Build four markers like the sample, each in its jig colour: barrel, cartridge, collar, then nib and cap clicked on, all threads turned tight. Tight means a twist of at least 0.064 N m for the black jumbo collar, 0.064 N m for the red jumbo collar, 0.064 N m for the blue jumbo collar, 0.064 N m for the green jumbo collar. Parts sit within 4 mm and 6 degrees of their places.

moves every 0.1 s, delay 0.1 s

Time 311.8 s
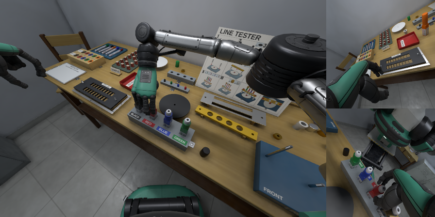C551 R493577319500600500490500401035t515522624i524571625m506572625r490540566l478539560e562529303 L394556329500600500484500401047t515484624i524423625m507422626r490460566l479461560e375531225

R501499500t500505500i500495500m500495500
R502499501
hold
R501500500500501500500t499504500i500495500m500495500
R500500500500503500500t499504500i500495500
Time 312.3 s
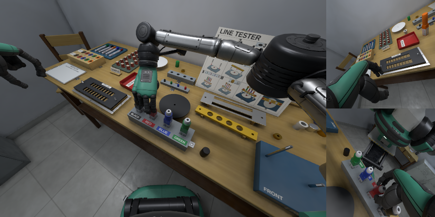C551 R493577320500600500490500401026t516526624i524567625m506567625r490540566l478539560e562529303 L394556329500600500484500401047t515484624i524423625m507422626r490460566l479461560e375531225

R500500500500509500500t500504500m500495500
R500500500500526500500t500499500m500501500e524499497
R501500500500543500500t501506498i499498499m500497499
R501500500500550500500t501512497i499496499m500495498r500500497l500500497e547497490
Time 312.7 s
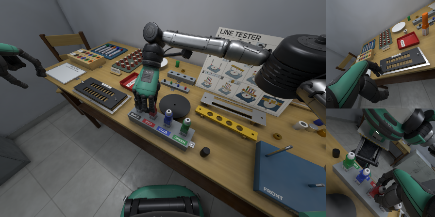C551 R493577320500600500463500407023t515527625i524563626m506565626r490540566l478539560e567529302 L394556329500600500484500401047t515484624i524423625m507422626r490460566l479461560e375531225

R501500499500552500500t502516495i498494498m500492497l501500497
R500500499500552500500e544489484
R500500500500552500500t501514496i499493498m499490496r500500497l501501498
R500499500500551501500l501501498e530476482
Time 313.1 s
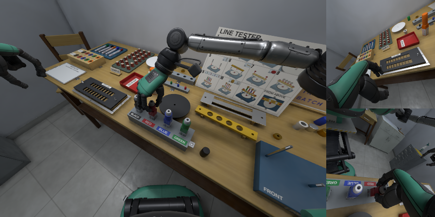C551 R493577319501600500409501459019t515530624i523563625m507566625r490540563l479539557e586526297 L394556329500600500484500401047t515484624i524423625m507422626r490460566l479461560e375531225

R500499500500549501500t501513497r500500497l500500498e519465483
R500499500500545500500r500500497l500500498
R500499500500540500500
R500499500501537500500r500501497l500501498
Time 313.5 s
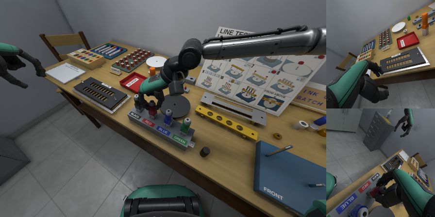C551 R493577319501600499404501527019t516530624i524562625m506565625r491540560l479540554e595513291 L394555329500600500484500401047t515484624i524423625m507422626r490460566l479461560e375531225

R501500500500537500500e493485498
R500499500500538500500e493505506
R500499501500541500500t500513496m500491497r499501499l500501498e485509511
R499500501500547499500
